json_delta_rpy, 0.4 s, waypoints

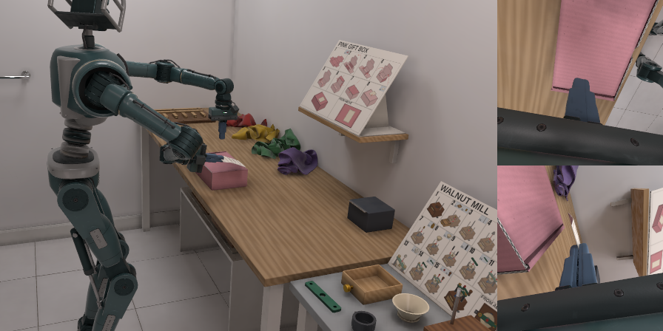R 486 -100 932, 98 6 -17, 17 0 99, 0. L 546 70 969, -1 0 -100, -100 -4 1, 0. Base. Camera -95 -1883 1586, 34 88 -34, 94 -35 6

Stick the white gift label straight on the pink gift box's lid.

{"right": {"position": {"x": -12.4, "y": 85.8, "z": -8.8}, "rotation": {"roll": -0.2, "pitch": 1.8, "yaw": 0.9}}, "left": {"position": {"x": 1.5, "y": 5.0, "z": 0.3}, "rotation": {"roll": -0.1, "pitch": 0.0, "yaw": 0.6}}}
